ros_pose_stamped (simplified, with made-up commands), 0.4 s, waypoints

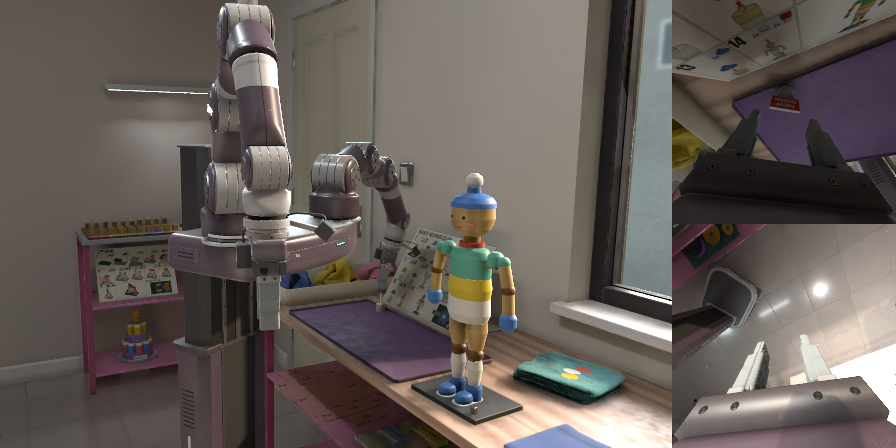R 304 -392 328, 0 0 -100, 68 -73 0, 45. L -60 688 102, -20 -10 -97, 45 -89 0, 64. Base. Camera 856 -1091 606, -52 84 -15, 85 53 1
right_pose: {position: {x: 0.3039, y: -0.3915, z: 0.3279}, orientation: {x: 0.931, y: 0.365, z: 0.002, w: 0.001}}
right_gripper: {position: 0.0448}
left_pose: {position: {x: -0.0605, y: 0.6879, z: 0.1020}, orientation: {x: 0.967, y: 0.229, z: -0.112, w: 0.025}}
left_gripper: {position: 0.0642}
base: {forward: 0.0000, left: 0.0000, turn_left: 0.000}

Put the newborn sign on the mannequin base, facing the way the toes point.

right_pose: {position: {x: 0.3039, y: -0.3915, z: 0.3277}, orientation: {x: 0.931, y: 0.365, z: 0.002, w: 0.001}}
left_pose: {position: {x: -0.0621, y: 0.6879, z: 0.0522}, orientation: {x: 0.966, y: 0.233, z: -0.107, w: 0.026}}
base: {forward: 0.0001, left: -0.0001, turn_left: 0.000}
